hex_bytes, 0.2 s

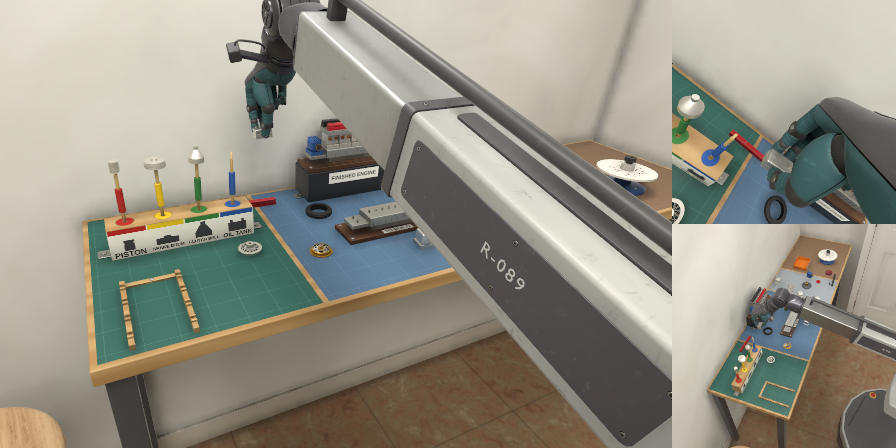R -123 264 830, 1 100 -1, -46 1 89, 13, tips 15 34 121, 24 62 123, 6 62 123, -8 29 65, -17 31 56. Base. Camera 475, 2 48 88, 100 -4 0

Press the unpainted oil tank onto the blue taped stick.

95088F83E8027FE824FF0800800800800800800800800800800800800800800800800800800
